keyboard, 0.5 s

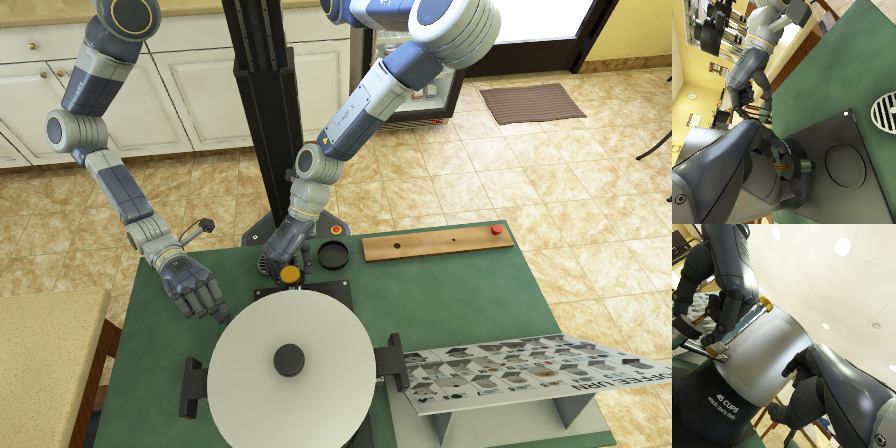R -219 621 240, 47 61 -64, 53 -77 -35, 27, tips 15 18 124, 15 76 125, 6 43 74, -10 40 66, -22 39 60. L -96 645 338, 21 91 -36, 85 1 53, 26, tips 15 -19 124, 15 -75 125, 6 -44 74, -10 -40 66, -22 -39 59. Base. Camera 807, -1 81 59, 100 2 0

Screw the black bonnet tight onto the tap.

R> x1 L> d1 f1 w1 q21 x22 thumb 0 -12 -2 index 1 12 -2 middle 0 0 -3 ring 0 0 -2 little 1 0 -2
